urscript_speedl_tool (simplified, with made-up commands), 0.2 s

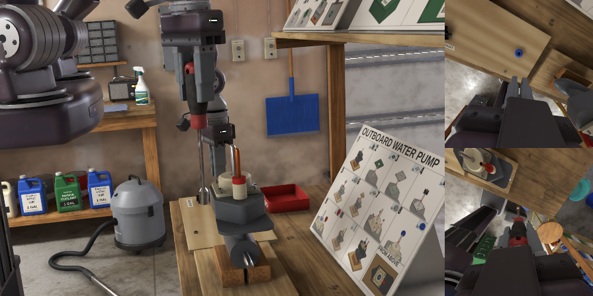R -47 101 805, -1 100 0, 68 1 -73, 32. L -34 352 1240, 0 100 0, 39 0 -92, 9. Base. Camera 533, -2 23 97, 100 7 0

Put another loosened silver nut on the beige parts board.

right: speedl(in_tool([0.002, 0.001, 0.000, 0.00, 0.00, 0.00]), a=5)
right: rq_move(193)
left: speedl(in_tool([-0.011, -0.069, 0.209, 0.00, 0.00, 0.00]), a=5)
left: rq_move(255)
set_base([0.000, 0.000, 0.00])
